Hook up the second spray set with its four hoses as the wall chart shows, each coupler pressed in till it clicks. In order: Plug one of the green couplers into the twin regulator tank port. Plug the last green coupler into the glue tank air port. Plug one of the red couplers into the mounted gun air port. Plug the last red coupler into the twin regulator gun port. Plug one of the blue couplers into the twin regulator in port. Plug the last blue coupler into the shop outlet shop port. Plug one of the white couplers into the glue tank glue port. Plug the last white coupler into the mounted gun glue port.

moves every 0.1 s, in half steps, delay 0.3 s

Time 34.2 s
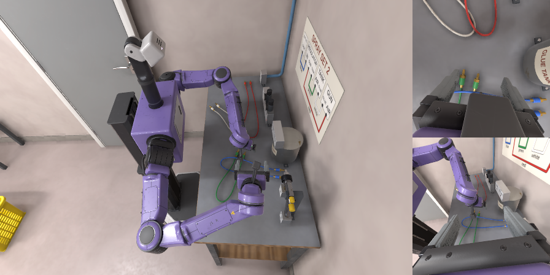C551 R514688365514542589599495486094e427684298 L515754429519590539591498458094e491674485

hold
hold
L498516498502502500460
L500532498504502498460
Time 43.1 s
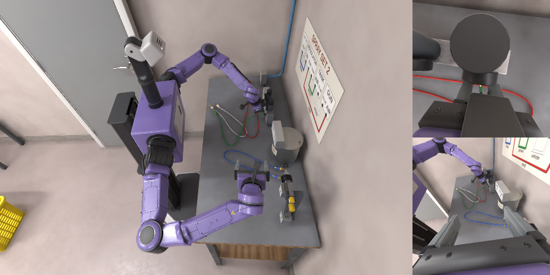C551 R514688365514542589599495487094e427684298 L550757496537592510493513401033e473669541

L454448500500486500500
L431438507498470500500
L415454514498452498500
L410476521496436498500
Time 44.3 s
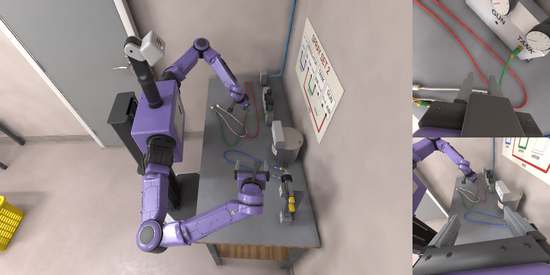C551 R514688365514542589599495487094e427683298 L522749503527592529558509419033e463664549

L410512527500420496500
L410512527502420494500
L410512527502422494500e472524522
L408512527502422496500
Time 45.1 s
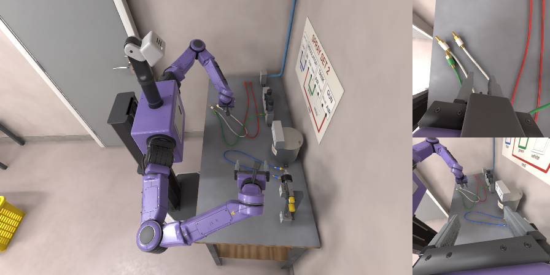C551 R514688365514542590599496487094e427683298 L493752511501591542600503491033e456668555

L441508516502450498500
L457506511502464500500
L473504506502478500500
hold
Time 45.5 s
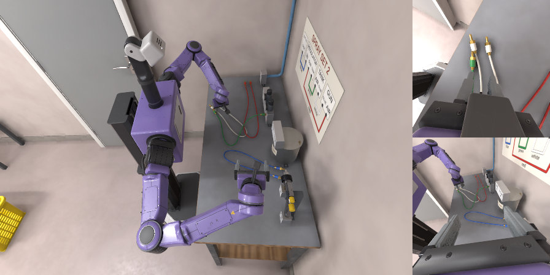C551 R514688365514542589599495487094e427683298 L479754515486590540595500533033e448672560

hold
hold
hold
L498512500502500500488
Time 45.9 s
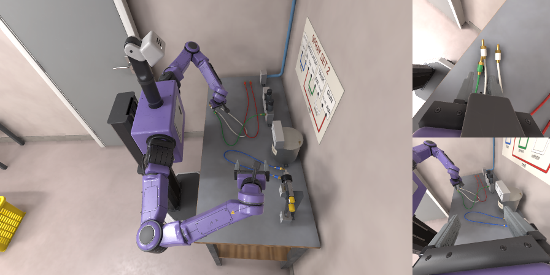C551 R514688365514542589599495486094e427683298 L476754516482590540591500542033e446673561

L496526498504502502500
L494540496506502502500
L494548494508502503500
L496546494
L498542496
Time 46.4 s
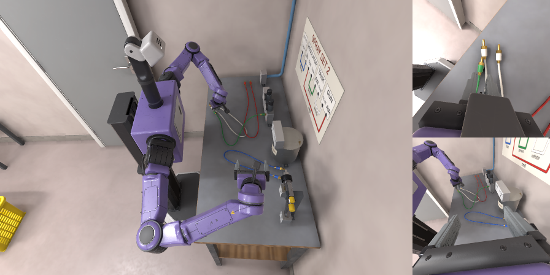C551 R514688365514542589599495486094e427683298 L476757515481589541591500541021e449674559

L498536498
L500530500
L500520504
L497512508
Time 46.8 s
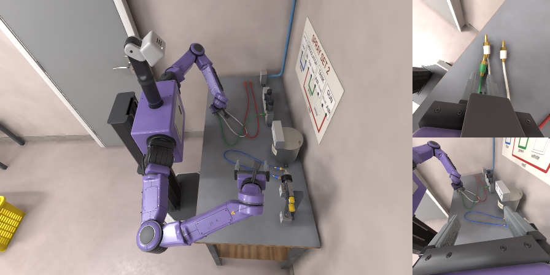C551 R514688365514542589599495486094e427684298 L475763515480588544591500541021e454675557

L495504516
L492502521
L490500525
L488500525
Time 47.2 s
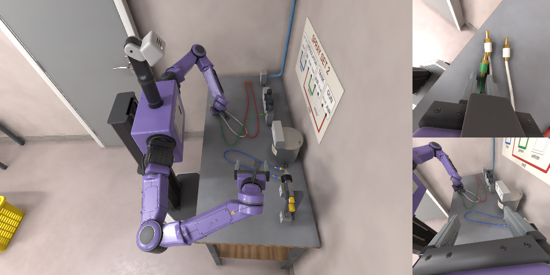C551 R514688365514542589599495486094e427683298 L475767515481588544591500541021e455677557

L490500521
L493500517
L495500512
hold
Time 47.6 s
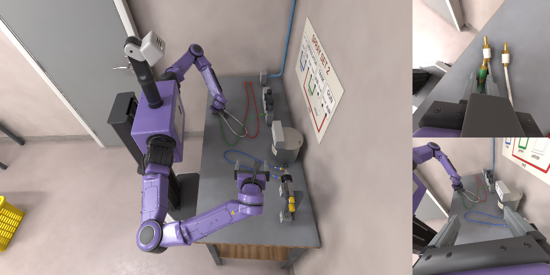C551 R514688365514542589599495487094e427683298 L474767519481588544591500541021e450677559

hold
hold
hold
L500500500500500500479
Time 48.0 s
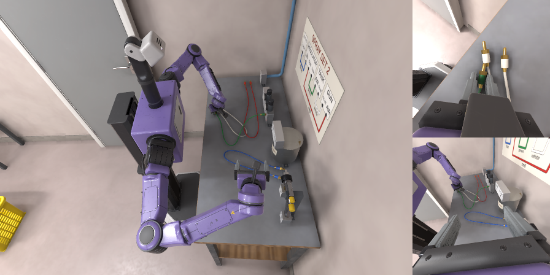C551 R514688365514542589599495486094e427683298 L473767521481588544591500541021e448677560

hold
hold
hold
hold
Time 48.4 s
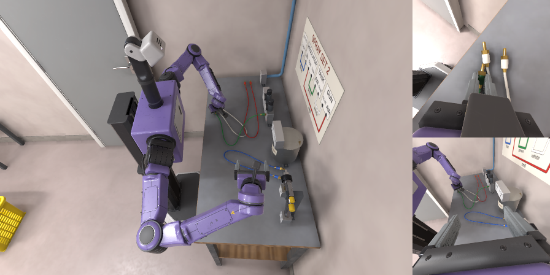C551 R514688365514542589599495486094e427683298 L473767521481588544591500541015e448677560

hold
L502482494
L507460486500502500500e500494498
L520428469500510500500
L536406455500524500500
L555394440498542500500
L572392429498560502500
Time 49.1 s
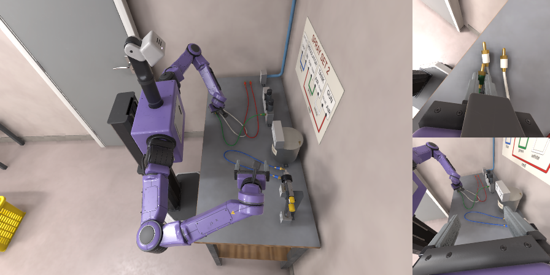C551 R514688365514542589599495486094e427683298 L473764520481588544592500540015e448675560

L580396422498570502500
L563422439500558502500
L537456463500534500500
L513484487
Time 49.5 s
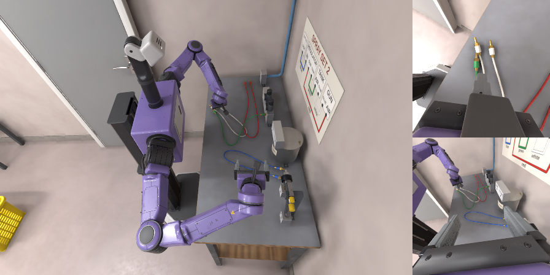C551 R514688365514542589599495486094e427683298 L482748510492589546598500518000e456666555

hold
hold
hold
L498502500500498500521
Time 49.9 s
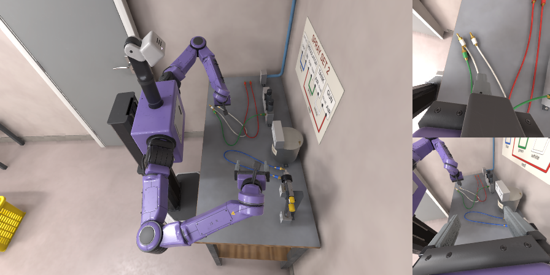C551 R514688365514542590599496486094e427683298 L488740504501588547600500498000e459662552

L492510505500492500500
L481524515500482500500
L468544528500468500500
L457558539500456500500
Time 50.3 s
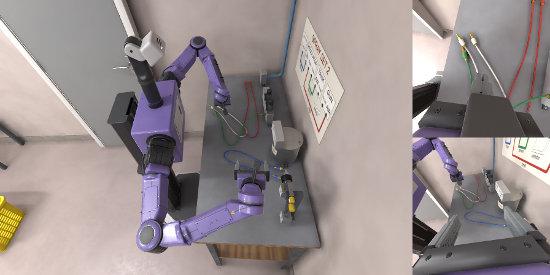C551 R514688365514542589599495486094e427683298 L488740504501589546600500499021e459663552

L448568544500450500500
L448570544500448500500
L453560537500456500500
L464546527500464500500
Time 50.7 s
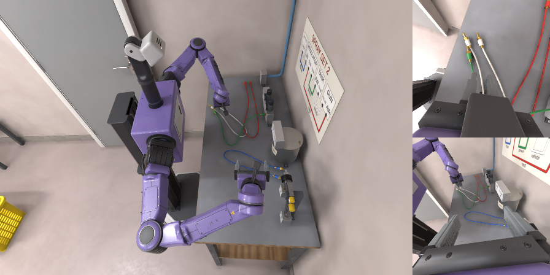C551 R514688365514542589599495486094e427683298 L483747508493589546599500516021e456668555

L479528516
hold
hold
hold
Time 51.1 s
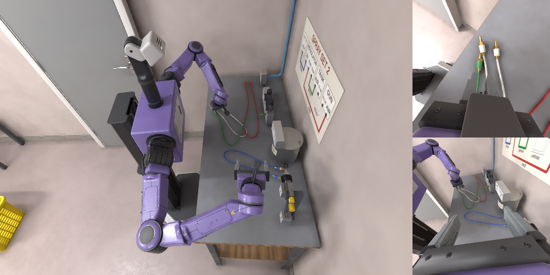C551 R514688365514542589599495486094e427683298 L476756514482589543592500539021e451673559

hold
L496514504500498500500
L494530506
L493542508
L493546508500498500500
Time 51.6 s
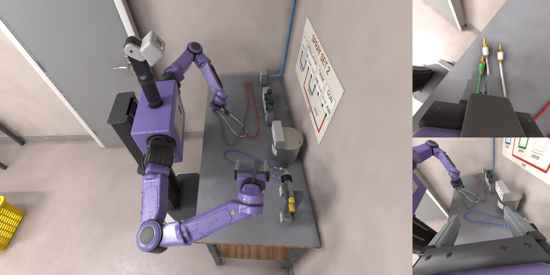C551 R514688365514542589599495486094e427683298 L475757515481589542591500541021e450673559

L495542508
L495536508
L495524512
L495512514
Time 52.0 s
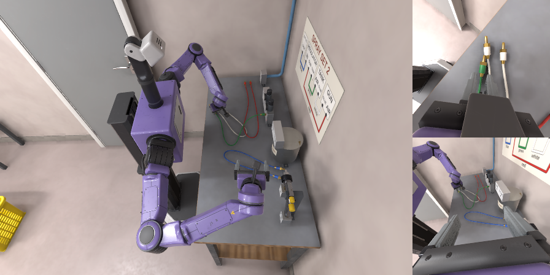C551 R514688365514542589599495486094e427683298 L474764516480588542590500543021e451676558

L493504517
L490500521
L490500521
L491500519
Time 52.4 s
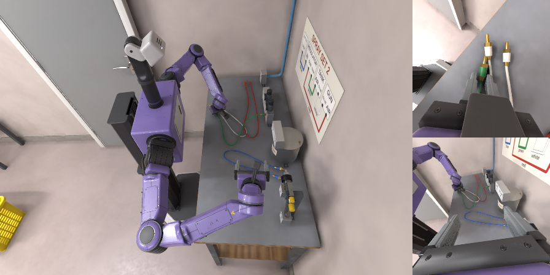C551 R514688365514542589599495486094e427683298 L474768518480588542590500543021e450677559

hold
hold
hold
hold
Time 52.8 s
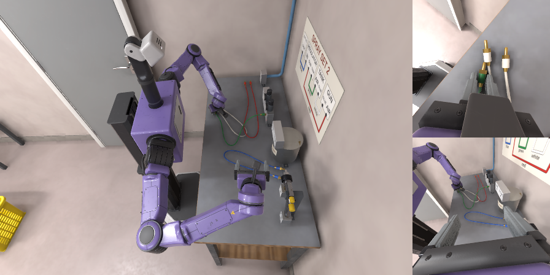C551 R514688365514542589599495486094e427683298 L472768521480589542590500543021e447677560

hold
L500500500500500500479
hold
hold
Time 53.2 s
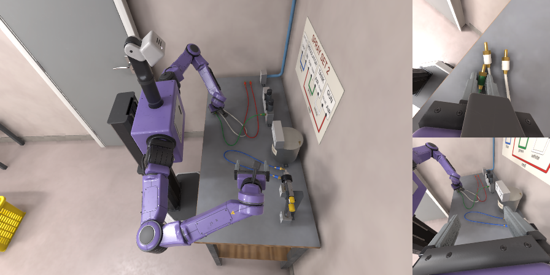C551 R514688365514542589599495486094e427683298 L472768521480589542590500543021e446677561

hold
hold
hold
L502480498
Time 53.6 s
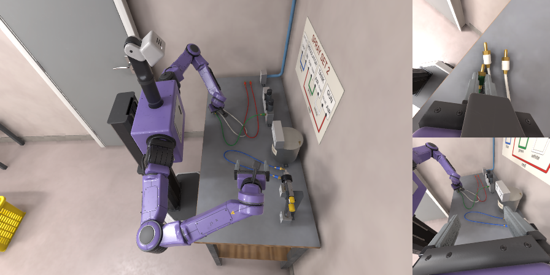C551 R514688365514542589599495486094e427683298 L472768521480589542590500543015e446677561

L505458492500502500500
L518426477500512500500
L533404462500524500500e517470491
L554392444500544500500
L571390431500560500500
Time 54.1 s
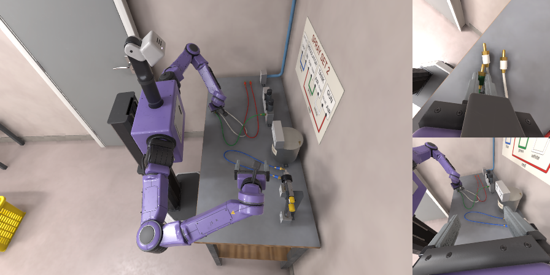C551 R514688366514542589599495487094e427683298 L473762520481589542591500542015e445675561

L582394420498572500500
L587400416498578500500
L585410414498580500500
L583420414498580500500
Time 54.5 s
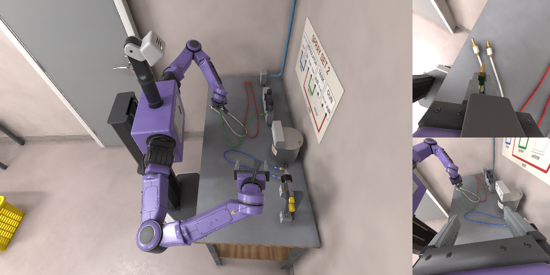C551 R514688365514542589599495486094e427683298 L481748512491589545598500520015e450670559

L579432412498578502500
L575444411496578502500
L573458411496578502500
L569468411496580502500e531484464
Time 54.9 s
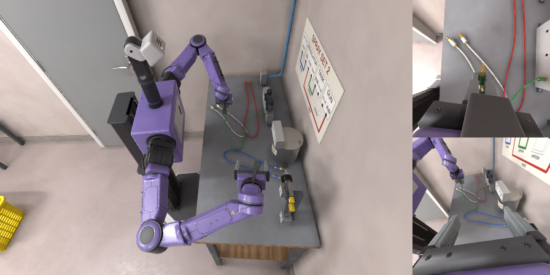C551 R514688365514542589599495486094e427683298 L496732497513589543596500471015e462657548

L569476411496580502500e531492466
L569482409496580502500e531498468
L569488409496578502500e531504468
L571492409498580502500
